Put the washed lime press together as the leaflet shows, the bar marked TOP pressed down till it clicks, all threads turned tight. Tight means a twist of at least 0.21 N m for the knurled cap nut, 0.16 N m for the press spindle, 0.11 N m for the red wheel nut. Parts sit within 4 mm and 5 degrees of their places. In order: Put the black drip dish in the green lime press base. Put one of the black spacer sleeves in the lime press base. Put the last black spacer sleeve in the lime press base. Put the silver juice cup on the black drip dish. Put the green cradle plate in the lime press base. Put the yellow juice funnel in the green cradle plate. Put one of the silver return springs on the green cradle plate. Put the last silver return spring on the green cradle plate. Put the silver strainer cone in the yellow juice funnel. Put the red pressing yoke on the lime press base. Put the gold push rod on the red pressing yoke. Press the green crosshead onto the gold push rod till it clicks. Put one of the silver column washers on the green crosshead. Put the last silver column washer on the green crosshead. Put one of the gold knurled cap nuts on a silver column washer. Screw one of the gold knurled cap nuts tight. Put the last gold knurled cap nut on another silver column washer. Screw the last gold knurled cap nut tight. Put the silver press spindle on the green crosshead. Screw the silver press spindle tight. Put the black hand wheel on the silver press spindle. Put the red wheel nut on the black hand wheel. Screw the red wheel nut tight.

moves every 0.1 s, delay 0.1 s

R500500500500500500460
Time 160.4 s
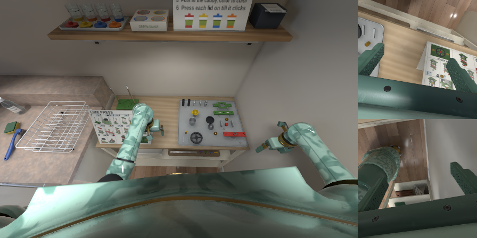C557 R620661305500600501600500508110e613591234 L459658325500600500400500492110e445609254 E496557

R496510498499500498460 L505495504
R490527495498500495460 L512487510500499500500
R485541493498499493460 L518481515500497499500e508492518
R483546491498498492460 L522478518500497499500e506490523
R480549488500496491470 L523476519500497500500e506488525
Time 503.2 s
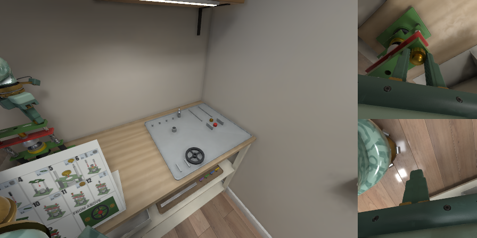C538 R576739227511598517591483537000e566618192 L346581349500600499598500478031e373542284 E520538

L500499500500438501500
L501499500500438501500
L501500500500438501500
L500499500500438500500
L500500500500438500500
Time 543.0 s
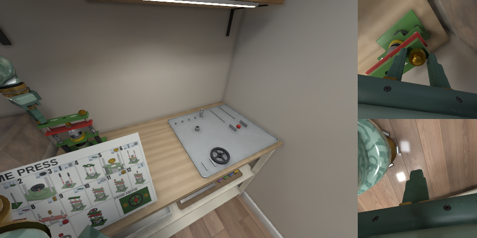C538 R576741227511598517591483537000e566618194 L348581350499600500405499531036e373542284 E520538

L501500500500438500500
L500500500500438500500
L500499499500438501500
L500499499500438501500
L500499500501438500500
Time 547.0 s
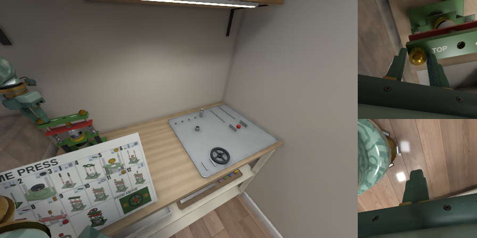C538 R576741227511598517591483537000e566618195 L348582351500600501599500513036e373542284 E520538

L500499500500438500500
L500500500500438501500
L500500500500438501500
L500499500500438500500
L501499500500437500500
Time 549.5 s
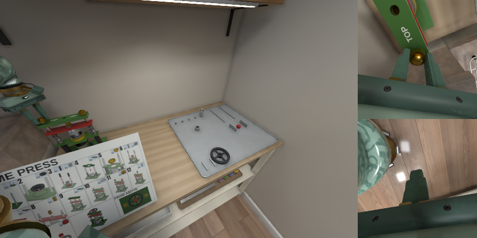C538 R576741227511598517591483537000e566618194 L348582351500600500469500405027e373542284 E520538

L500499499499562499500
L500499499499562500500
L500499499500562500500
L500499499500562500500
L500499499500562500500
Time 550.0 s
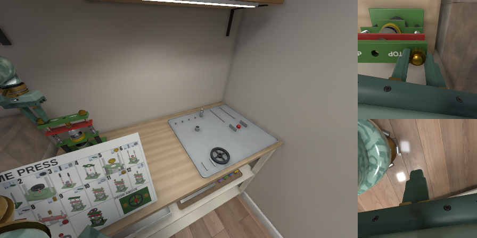C538 R576741227511598517591483537000e566618194 L348582351500600500401500487026e373542284 E520538

L500499499500563500500
L500500499499563499500
L500500499499562500500e499498500
Re500500499 L500500499500562500500
L500500499500562499500
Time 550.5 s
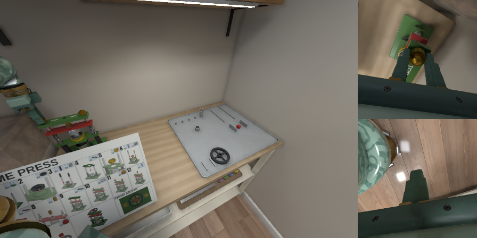C538 R576741227511598517591483537000e566618195 L348582351499600500446499584026e373542284 E520538

L500500499500562499500
L500500499500562500500
L500500499500562500500
L500500499500563500500
L500500499500562500500
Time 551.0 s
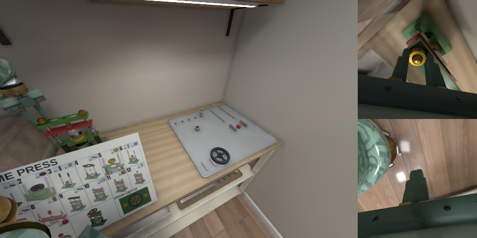C538 R576741227511598517591483537000e566618194 L348582351500600501552499585026e373542284 E520538

L500500499500562500500e499498500
L500500499499562500500
L500500499499563500500
L500500499499558499500
L500500499500537499500
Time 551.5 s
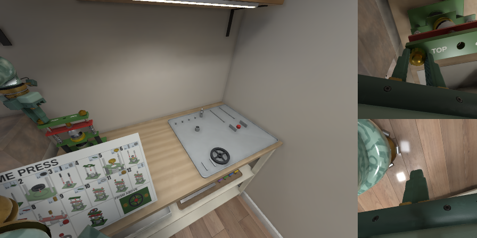C538 R576741227511598517591483537000e566618195 L348582351500600500599500490026e373543284 E520538

hold
L500500499500502500500
hold
hold
L500499499500475500510
L500499499500450500500
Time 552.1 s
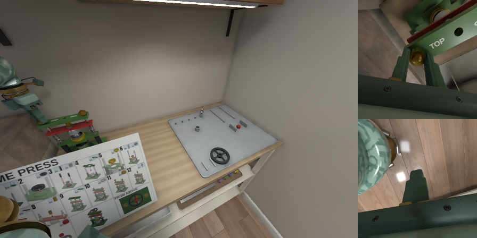C538 R576741227511598517591483537000e566618195 L348582351500600500596500471032e373543284 E520538

L500500499500439500500
L500500500500438500500
L500499500500438501500
L501499500500438501500
L501500500500438500500
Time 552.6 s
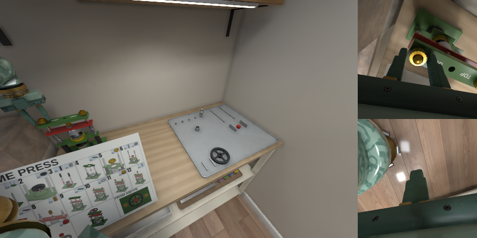C538 R576741227511598517591483537000e566618195 L348582351500600500569500572036e373542284 E520538

L500500500500438500500
L500500500500438500500
L500499499500438501500
L500499499500438501500
L500499499500438500500
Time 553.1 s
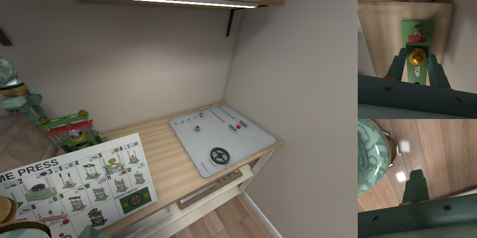C538 R576741227511598517591483537000e566618195 L348582351499600500465499594036e373542284 E520538

L500500500500438500500
L500500500500438500500
L501500500500437500500
L501499500500437500500
L500499500500438500500
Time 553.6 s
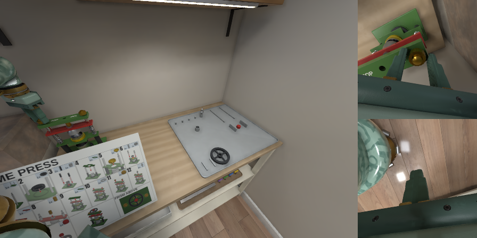C538 R576741227511598517591483537000e566618195 L348582351500600500400500509036e373542284 E520538

L500500499500438501500
L500500499500438501500
L500499499500438500500
L500499500500438500500
L500500500500438500500
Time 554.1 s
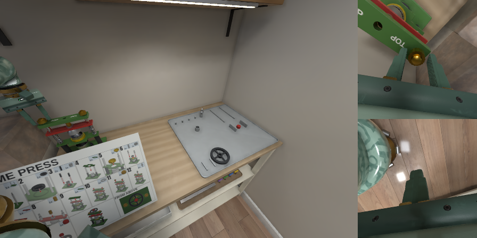C538 R576741227511598517591483537000e566618195 L348582351500600499449500414036e373542285 E520538

L500500500500438501500
L500499500500445501481
L501499500501487500500
L500499499500533500500
L500499499500558500500
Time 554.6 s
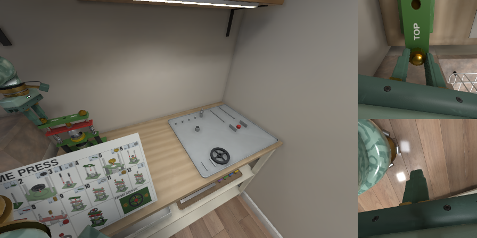C538 R576741227511598517591483537000e566618195 L348582351500600500513500401026e373542285 E520538

L500499499500563499500
L500499499500563499500
L500499499500562500500
L500499499500562500500
L500500499500562500500
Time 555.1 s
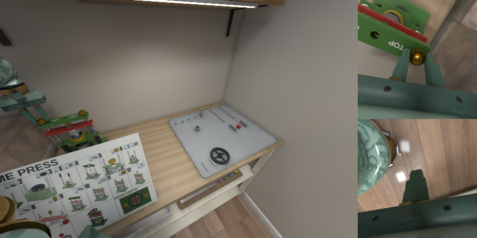C538 R576741227511598517591483537000e566618195 L348582351500600500416500445026e373542284 E520538

L500500499499562500500
L500500499499562500500
L500500499499562500500
L500500499500562499500
L500500499500562499500
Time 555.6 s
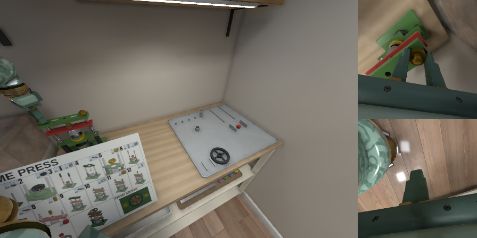C538 R576741227511598517591483537000e566618195 L348583351499600500415499552026e373543284 E520538

L500500499500562500500
L500500499499563500500
L500500499499562500500e499499500
L500500499500562500500
L500500499500562500500
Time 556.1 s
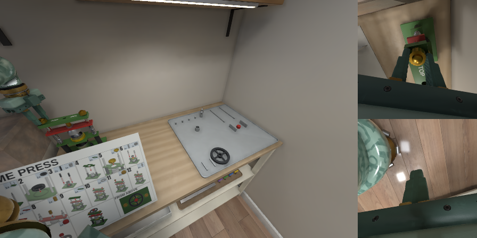C538 R576741227511598517591483537000e566618195 L348583351500600501510499600026e373543284 E520538

L500500499499563499500
L500500499499562499500
L500500499500562500500
L500500499500562500500
L500500499500562499500
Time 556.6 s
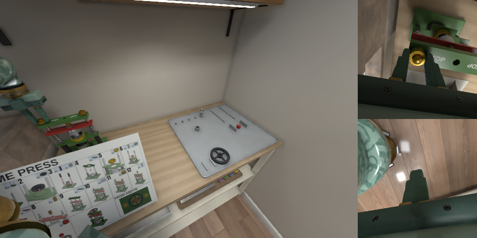C538 R576741227511598517591483537000e566618195 L348583351500600501594500534026e373543284 E520538

L500500499500558499500
L500500499500538499500
hold
hold
hold
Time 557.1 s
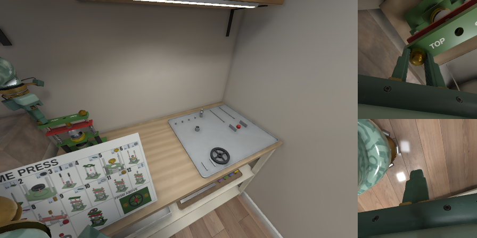C538 R576741227511598517591483537000e566618195 L348583351500600501595500468026e373543284 E520538

L500500499500477500510
L500500499500455500500
L500500499500444500500
L501499500500443500500
L501499500500443500500
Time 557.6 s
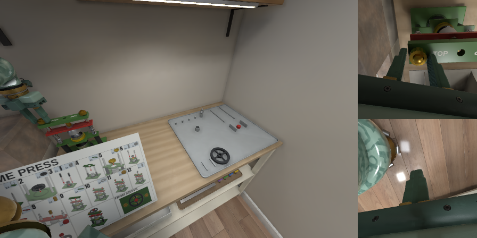C538 R576741227511598517591483537000e566618195 L348583351500600501596500529036e373543284 E520538

L500500500500443500500
L500499500500444500500
L500499500500444500500
L500500500500444501500
L500500500500443501500
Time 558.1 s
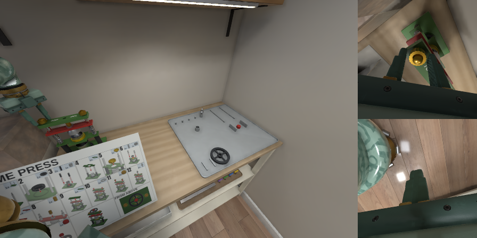C538 R576741227511598517591483537000e566618195 L348583351500600501525499597036e373543284 E520538

L500499499500443500500
L500499499500443500500
L500500499500444500500
L501500500500444500500
L500499500500443500500
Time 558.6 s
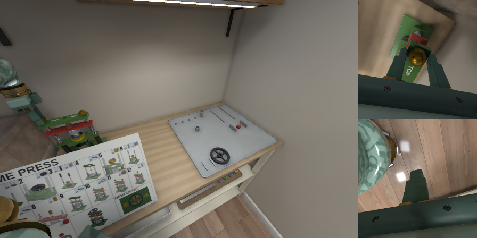C538 R576741227511598517591483537000e566618195 L348583351500600500430499572036e373543284 E520538

L500500500500443500500
L500500500500443500500
L501499499500449500481
L501499499500477500500
L500499499500508500500
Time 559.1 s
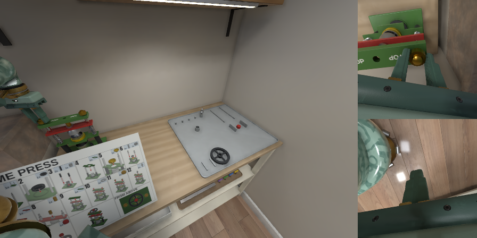C538 R576741227511598517591483537000e566618195 L349583351500600500401500485027e373543284 E520538

L500499500500527500500
L500499500500533500500
L500499500500535500500
L500499499500535500500
L500499499500534500500
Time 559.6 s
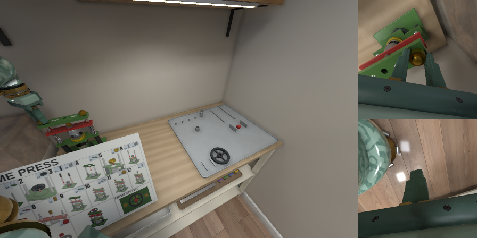C538 R576741227511598517591483537000e566618195 L348583351500600500406500535027e373543284 E520538

L500499499500534500500
L500499500500534500500
L500499500500535500500
L500499499500535500500
L500499499499534500500
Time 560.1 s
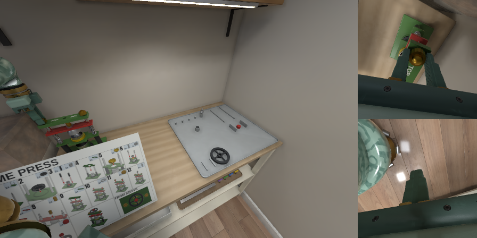C538 R576741227511598517591483537000e566618195 L348583351499600501444499583027e373543284 E520538

L500499499499534500500
L500499499500534500500
L500499499500534499500e498497499
L501499499500534499500
L501499499500535500500
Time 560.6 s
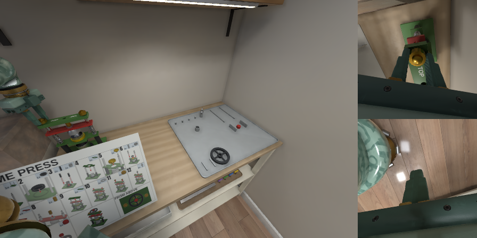C538 R576741227511598517591483537000e566618195 L348583351500600501503499600027e373543284 E520538

L501499499500535500500
L501499499500534500500
L501499499500534500500
L500499499499534500500
L500499499499535500500
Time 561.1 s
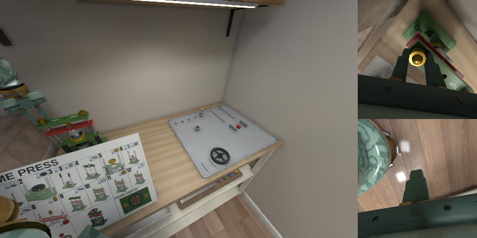C538 R576741227511598517591483537000e566618195 L348583351500600501560500580027e373542284 E520538

L500499499500535500500
L500499499500533500500
L500499499500525500500
L500499499500492500500
hold
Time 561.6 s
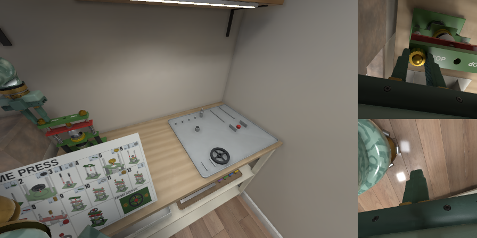C538 R576741227511598517591483537000e566618195 L348583351500600501591500540027e373543284 E520538

hold
hold
hold
L500499500500509500500
L500499500500518500500
L500500499500523500500
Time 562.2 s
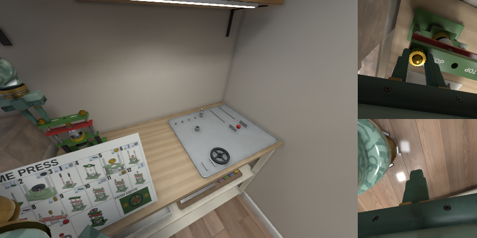C538 R576741227511598517591483537000e566618195 L348583351500600501587500550027e373543284 E520538

L500500499500523500500
L500500499500523500500
L500500499500522500500
L500500499500515500500
hold
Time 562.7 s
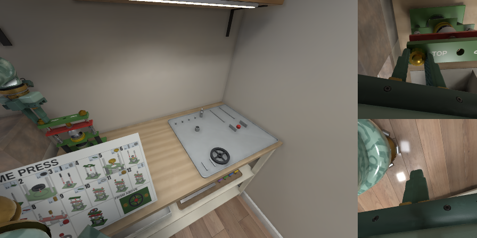C538 R576741227511598517591483537000e566618195 L348583351500600501599500512026e373543284 E520538

hold
hold
hold
L500500500500501500514
hold
hold
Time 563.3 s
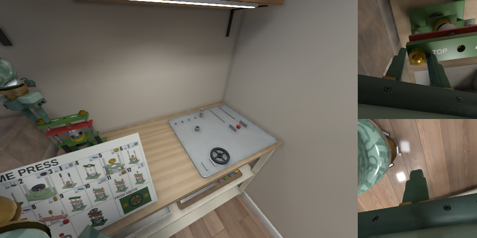C538 R576741227511598517591483537000e566618196 L348583351500600501600500507040e373543284 E520538

L500499500
L500495500
L500488500
L502482497500498500500
L506478492500494500500
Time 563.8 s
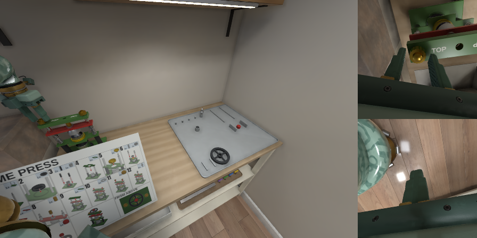C538 R576741227511598517591483537000e566618195 L348580351500600501600500507040e373543285 E520538

L513480484500490500500
L522486474500485500500
L526495470499484500500e487463458
L524502474499485499500
L516505484499489498500
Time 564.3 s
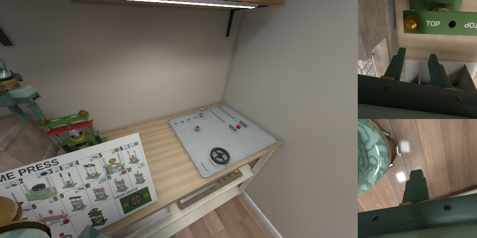C538 R576741227511598517591483537000e566618196 L357573341498600501596501528040e368531272 E520538

hold
hold
hold
L501500499
hold
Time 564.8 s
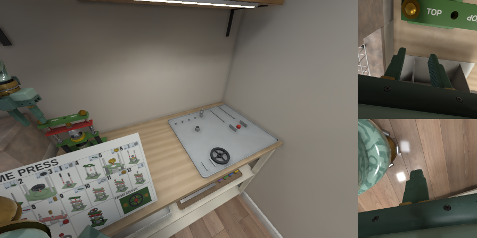C538 R576741227511598517591483537000e566618195 L360574338500600500594500535040e368527267 E520538

hold
B502499497
B507494489
B514488478
B521483467
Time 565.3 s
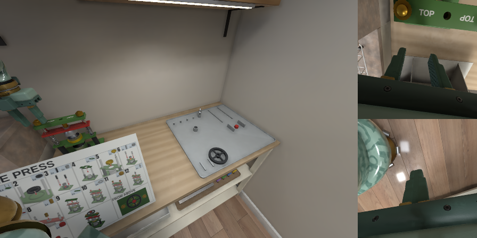C538 R577741228512598517591483537000e566618196 L360575338501600500594499535040e367527265 E520538

B526478458
B530474452
B532472448
B532472448
B530474451
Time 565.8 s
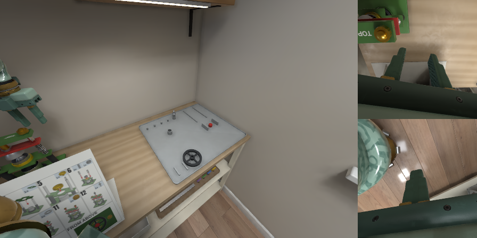C538 R576741227511598517591483537000e564618195 L360574338500600500594500535040e365527263 E520538

B527477457
B522482465
B515487476
B508494488
B505497493
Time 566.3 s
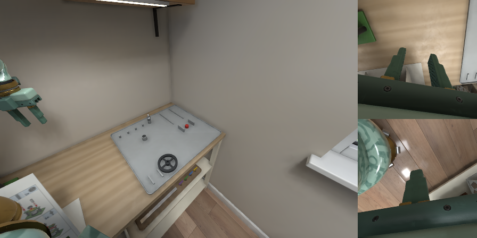C538 R576741227511598517591483537000e565618195 L360574338500600500594500535040e366527265 E520538

B508497489
B515495481
B521493472
B527490465
B531488460
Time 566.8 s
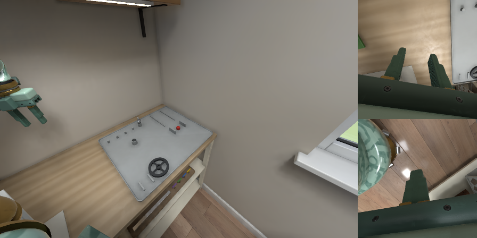C538 R576741227511598517591483537000e565618195 L360574338500600500594500535040e366527263 E520538

B533488456
B534487454
B534487455
B533488458
B529489462
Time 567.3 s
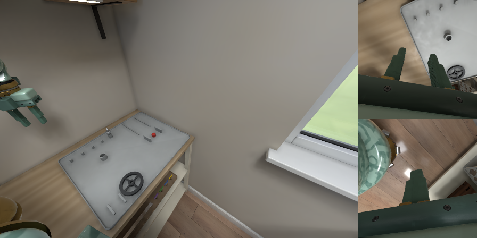C538 R576741227511598517591483537000e565618195 L360574338500600500594500535040e366527263 E520538

B524491469
B518494477
B511496485
hold
hold
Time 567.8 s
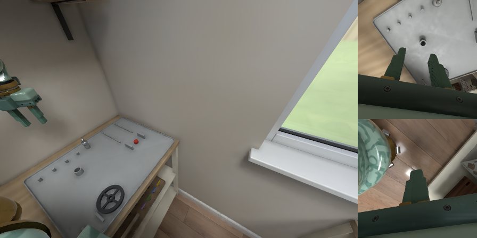C538 R576741227511598517591483537000e566618195 L360574338500600500594500535040e367527265 E520538

hold
hold
hold
hold
hold
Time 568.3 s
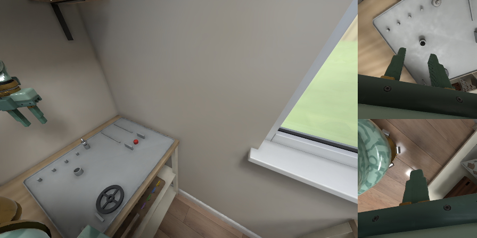C538 R576741227511598517591483537000e566618195 L360574338500600500594500535040e367527266 E520538

L501512508
L503526517
L504538524
L504543526
L503545528
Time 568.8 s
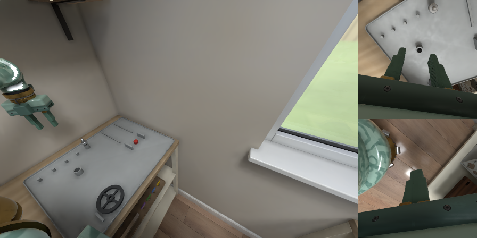C538 R576741227511598517591483537000e566618195 L361586345501600500594500535040e368533272 E520538

L503544529
L503544531
L503543530
L502538525
L500531517
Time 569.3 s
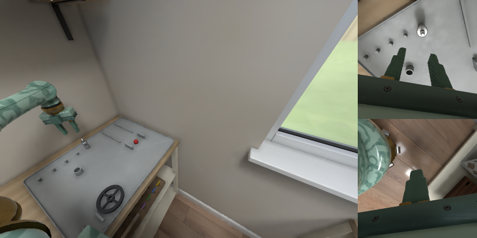C538 R576741227511598517591483537000e566618195 L363609360501600499594499535040e376550288 E520538

L500518509
hold
hold
L499500500
hold
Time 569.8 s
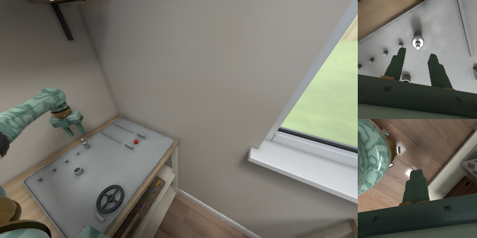C538 R576741227511598517591483537000e566618195 L363615364500600500594500535040e380555294 E520538

hold
hold
hold
L500509500
L501520500
L501528500
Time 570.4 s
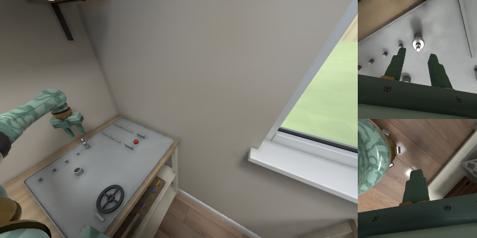C538 R576741227511598517591483537000e566618195 L362618364500600500594500535040e381556294 E520538

L500528500
L500524499
L500518499
L500513500
L500509500
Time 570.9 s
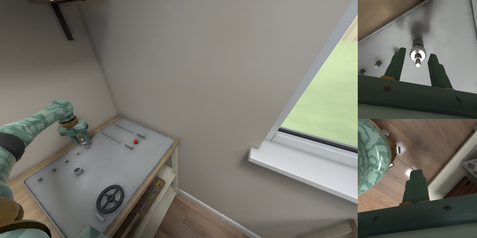C538 R576741227511598517591483537000e566618195 L363630364500600500594500535040e384561296 E520538

hold
L500501500
hold
L500500500501500500497
hold
L500499499500500500497
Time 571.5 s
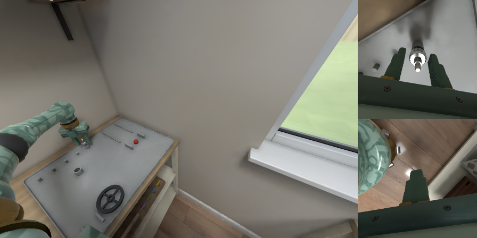C538 R576741227511598517591483537000e566618195 L363632364500600500594500535039e384563296 E520538

L500499499500500500497
L500500500500500500497
L500500500500500500497
L501499500500500500497
L500499499500500500497
